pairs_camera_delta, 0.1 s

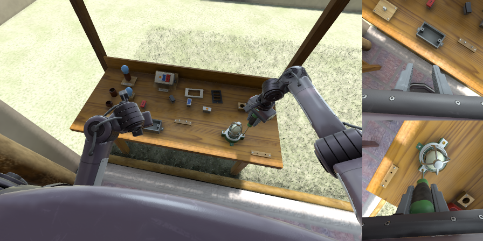R 333 2 785, 0 54 84, -51 -72 47, 29. L -165 21 658, -12 15 98, 96 -25 15, 34. Base. Head 11 57. Camera 840, 0 -54 -84

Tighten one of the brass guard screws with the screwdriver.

R: position x=+0 y=+3 z=+2 rotation rx=+0.0 ry=+13.7 rz=+21.5 grip=-29 | L: position x=+0 y=+0 z=+0 rotation rx=+0.0 ry=+0.0 rz=+0.0 | base forward=+0 left=+0 turn_left=+0.0
